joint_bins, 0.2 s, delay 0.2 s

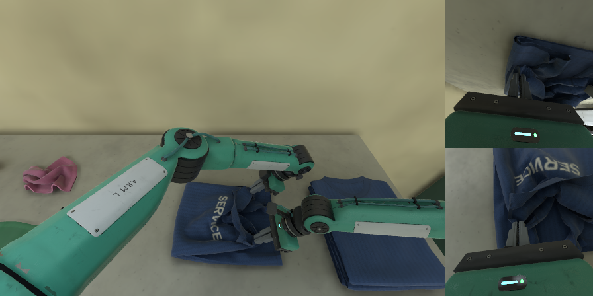R joints 61 58 -101 129 65 -39 -18, 359 -116 843, 0 59 -81, 100 1 0, 3. L joints 77 -21 -114 52 83 -102 -14, 536 -118 844, 0 59 -81, -100 0 0, 3. Torso joints 686. Base. Head 0 46. Camera 136 -4 1478, 70 0 -72, 0 -100 0

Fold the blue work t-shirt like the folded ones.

128 127 128 128 128 128 129 8 128 128 128 128 128 128 128 6 128 128 128 128 128 128
